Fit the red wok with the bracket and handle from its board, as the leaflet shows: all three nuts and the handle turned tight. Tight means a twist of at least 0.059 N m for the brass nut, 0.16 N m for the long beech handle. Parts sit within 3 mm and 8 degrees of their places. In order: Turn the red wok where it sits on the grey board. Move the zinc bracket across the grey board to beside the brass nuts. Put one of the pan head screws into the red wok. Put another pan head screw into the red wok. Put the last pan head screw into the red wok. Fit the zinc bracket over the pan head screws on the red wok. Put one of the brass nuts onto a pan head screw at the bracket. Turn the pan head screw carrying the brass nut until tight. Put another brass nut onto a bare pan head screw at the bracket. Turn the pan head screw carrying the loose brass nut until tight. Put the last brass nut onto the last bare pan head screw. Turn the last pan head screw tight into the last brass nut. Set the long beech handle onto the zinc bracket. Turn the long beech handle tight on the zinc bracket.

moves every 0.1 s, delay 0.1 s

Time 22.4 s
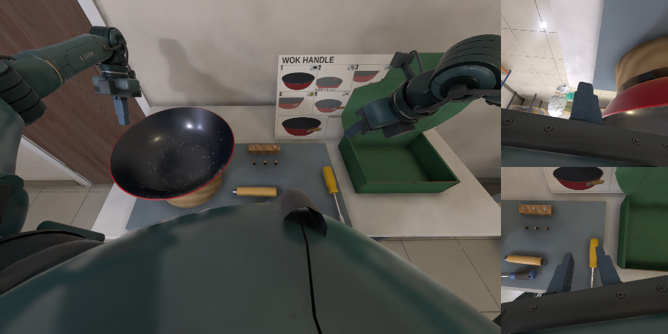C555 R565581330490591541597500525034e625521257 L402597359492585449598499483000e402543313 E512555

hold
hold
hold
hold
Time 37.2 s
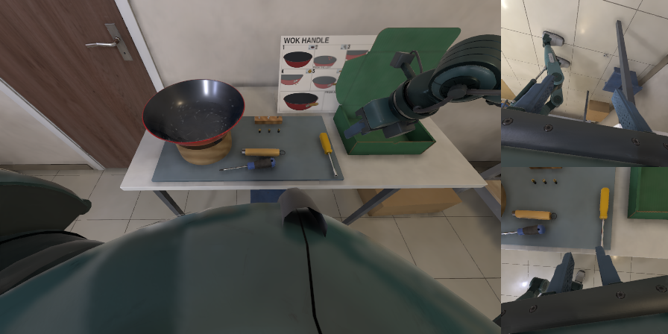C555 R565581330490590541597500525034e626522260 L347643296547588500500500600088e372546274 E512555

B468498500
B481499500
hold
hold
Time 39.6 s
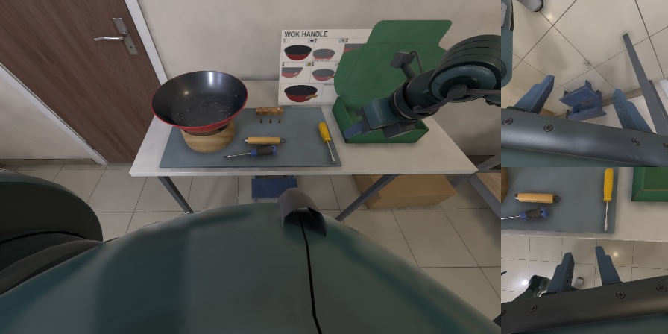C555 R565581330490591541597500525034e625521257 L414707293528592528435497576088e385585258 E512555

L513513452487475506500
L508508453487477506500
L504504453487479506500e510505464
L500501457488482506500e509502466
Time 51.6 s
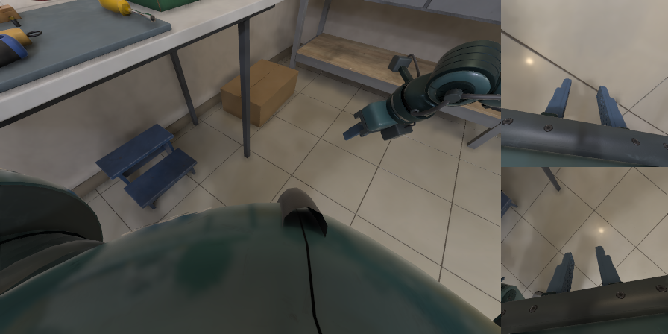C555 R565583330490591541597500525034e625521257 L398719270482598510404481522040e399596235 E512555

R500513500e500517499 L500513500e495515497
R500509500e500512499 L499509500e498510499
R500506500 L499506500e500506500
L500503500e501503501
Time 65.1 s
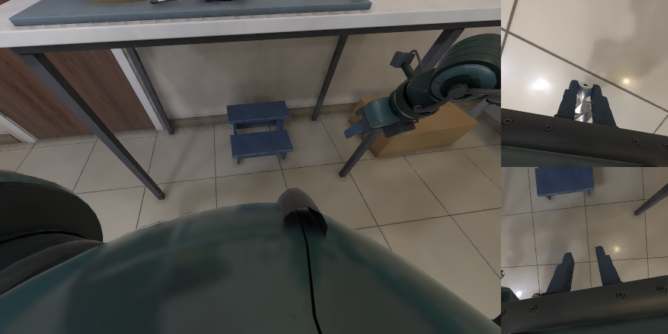C555 R565581330490591541597500525034e625521257 L403713283492598519593500537020e388587266 E512555

B489488535
B492491525
B495495516
hold
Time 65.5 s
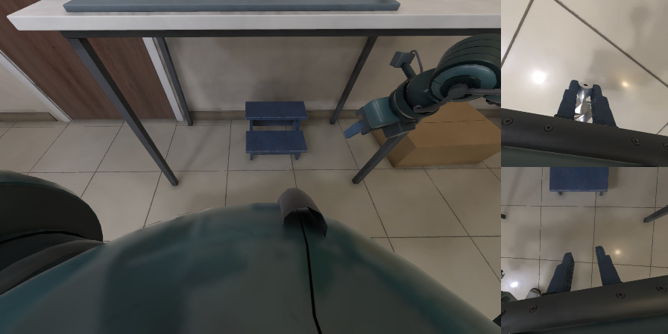C555 R565581330490591541597500525034e625521257 L403713283492598519593500537020e388587266 E512555

hold
hold
hold
hold
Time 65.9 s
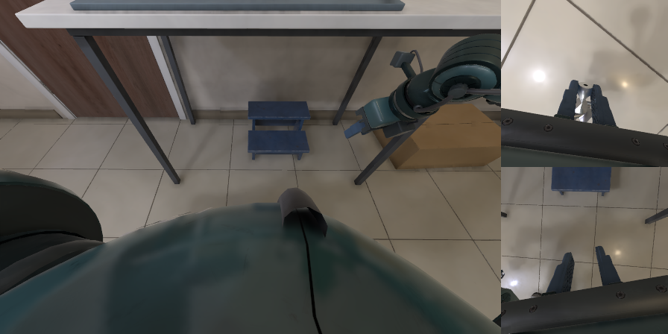C555 R565581330490591541597500525034e625521257 L403713283492598519593500537020e388587266 E512555

R500499500 L500499500
R500496500e500496500 L500496500e500496500
R500493500e500492500 L500493500e500493500
R500490500e500489500 L500490500e500490500
R500487500e500487500 L500487500e500487500
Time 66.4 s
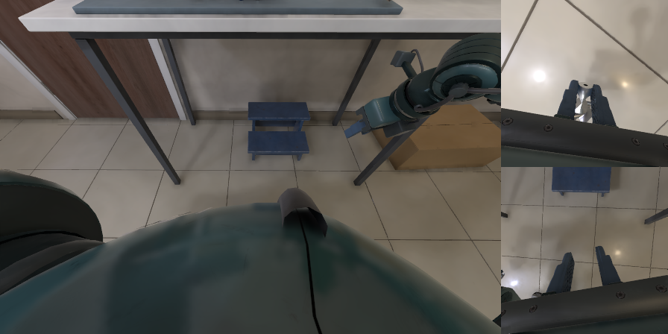C555 R565581330490591541597500525034e625522256 L403712283492598519593500537020e388587266 E512555

R500483500e500483500 L500483500e501483500
R500481500e500481500 L500480500e501480500
R500479500e500479500 L500478500e500478500
R500475500e500477500 L500475500e498475500
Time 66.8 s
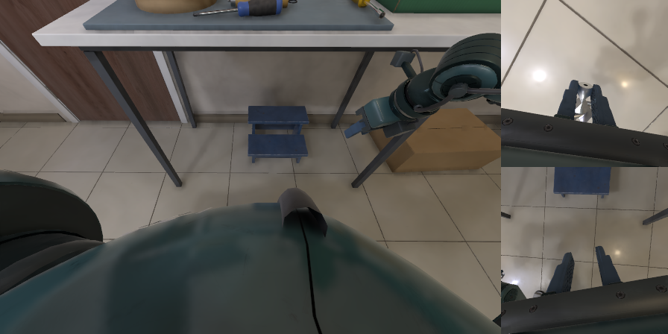C555 R565581330490591541597500525034e625523256 L403712283492598519593500537020e388588266 E512555

R500472500e500476499 L500473500e496474501
R500475500e500478499 L500476500e497476500
R500480500e500480500 L500479500e500480500
R500481500e500480500 L500480500e501480500
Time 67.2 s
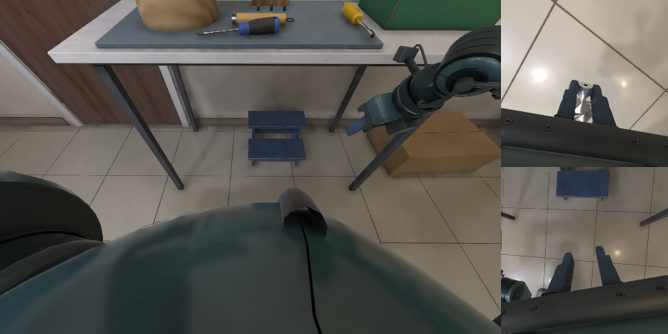C555 R565579330490591541597500525034e625522256 L403711283492598519593500537020e387586267 E512555

R500480500e500479500 L501480500e501480500
R500480500e500479500 L501480500e501480500
R500479500e500479500 L500479500e500479500
R500478500e500479500 L500478500e499478500
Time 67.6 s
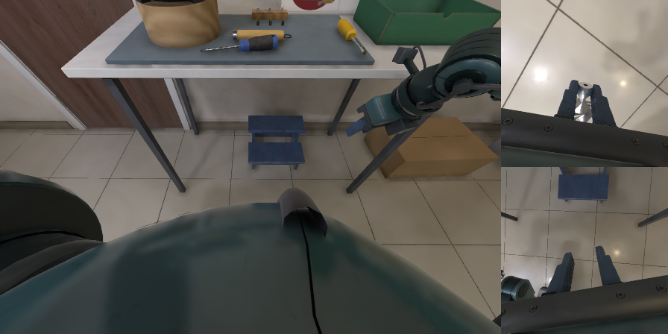C555 R565580330490591541597500525034e625522256 L403711283492598519593500537020e387587266 E512555

R500479500e500479500 L500479500e500479500
R500479500e500479500 L500479500e500479500
R500480500e500479500 L500479500e500479500
R500480500e500479500 L500480500e500480500
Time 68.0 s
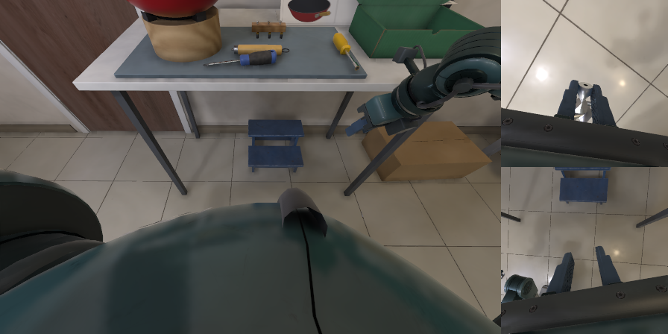C555 R565579330490591541597500525034e625522256 L403711283492598519593500537020e387587266 E512555

R500480500e500480500 L500480500e500480500
R500480500e500480500 L500480500e500480500
R500480500e500480500 L500480500e500480500
R500480500e500480500 L500480500e500480500
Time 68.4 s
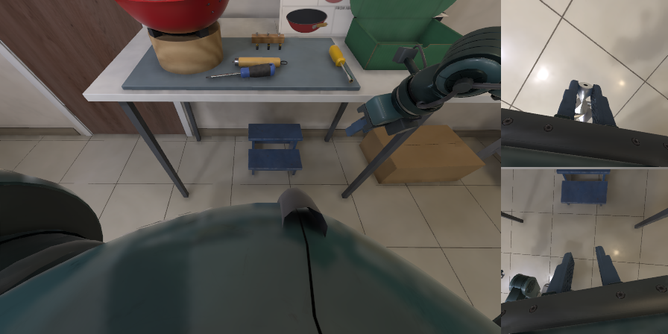C555 R565579330490591541597500525034e625522256 L403711283492598519593500537020e387587266 E512555

R500480500e500480500 L500480500e500480500
R500481500e500480500 L500480500e500480500
R500481500e500480500 L500481500e501480500
R500479500e500479500 L500479500e500479500
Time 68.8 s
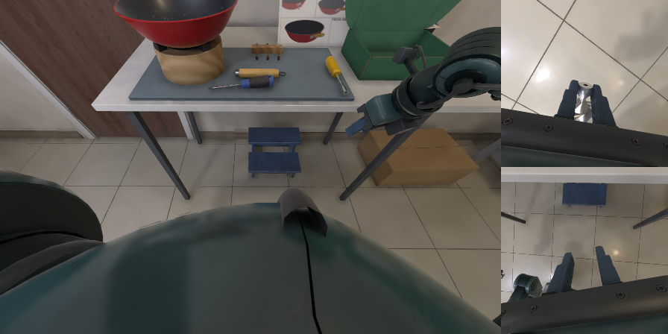C555 R565579330490591541597500525034e625522256 L403711283492598519593500537020e387587266 E512555

R500479500e500479500 L500479500e500479500
R500478500e500479500 L499478500e499479500
R500479500e500480500 L500480500e500480500
R500480500e500480500 L500481500e501481500
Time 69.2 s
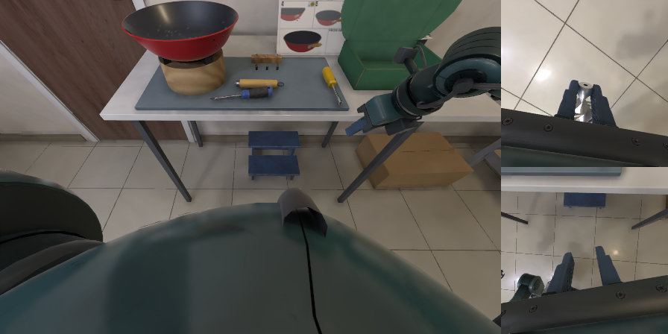C555 R565579330490591541597500525034e625522256 L403711283492598519593500537020e387586266 E512555

R500481500e500480500 L500480500e500480500
R500479500e500480500 L500478500e499479500
R500480500e500480500 L500480500e500480500
R500481500e500480500 L500481500e501481500
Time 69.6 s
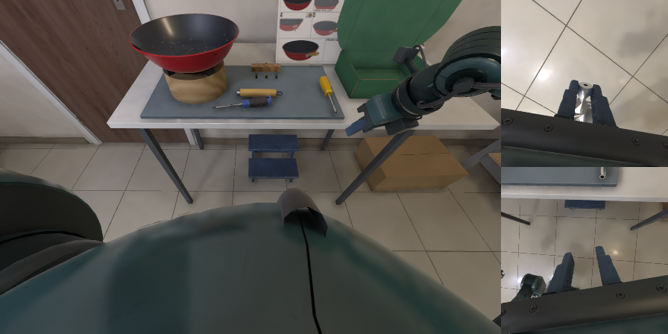C555 R565579330490591541597500525034e625522256 L403711283492598519593500537020e387586266 E512555

R500481500e500480500 L500481500e501481500
R500479500e500480500 L500479500e500479500
R500479500e500479500 L500479500e500479500
R500480500e500479500 L500479500e500479500
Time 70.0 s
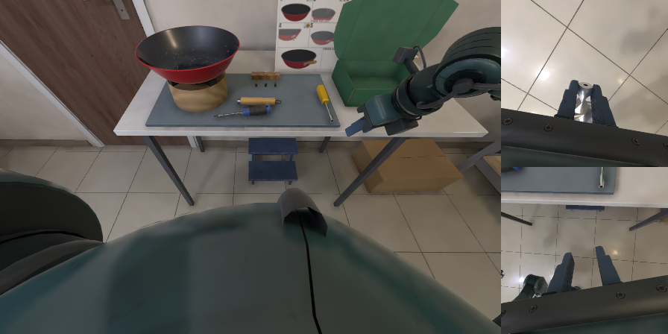C555 R565579330490591541597500525034e625522256 L403711283492598519593500537020e387587266 E512555

R500480500e500479500 L500480500e500480500
R500480500e500480500 L500480500e500480500
R500479500e500480500 L500480500e500480500
R500480500e500480500 L500480500e500480500
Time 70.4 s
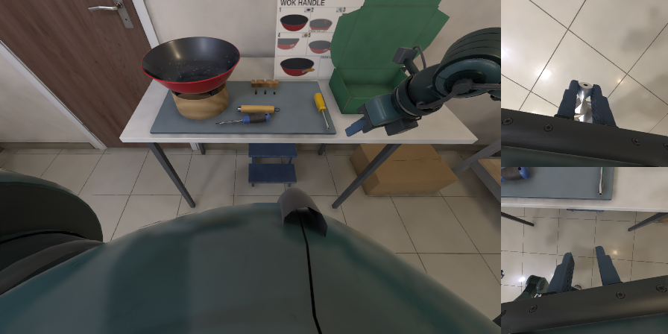C555 R565579330490591541597500525034e625522256 L403711283492598519593500537020e387587266 E512555

R500483500e500481500 L500483500e502482500
R500486500e500482501 L500486500e504485499
R500490500e500486501 L500489500e503488499
R500493500e500492500 L500492500e501492500
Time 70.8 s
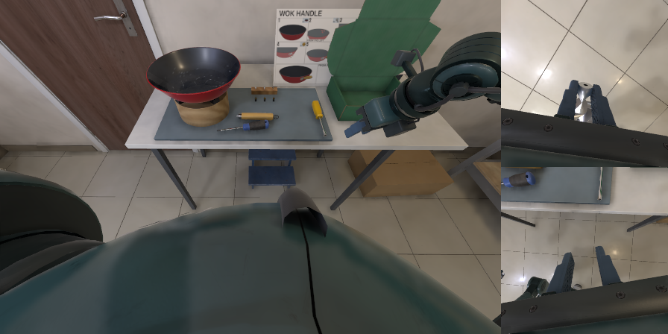C555 R565581330490591541597500525034e625522257 L403713283492598519593500537020e388588266 E512555

R500496500
hold
L500499500
hold
hold
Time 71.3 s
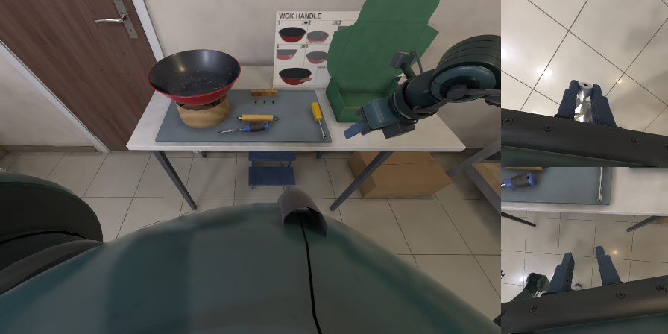C555 R565581330490591541597500525034e625522257 L403713283492598519593500537020e388587266 E512555

R500499500
R500497500 L500497500
R500490500e500491500 L500490500e500491500
R500482500e500482500 L500483500e501482500
R500478500e500477500 L500478500e501478500
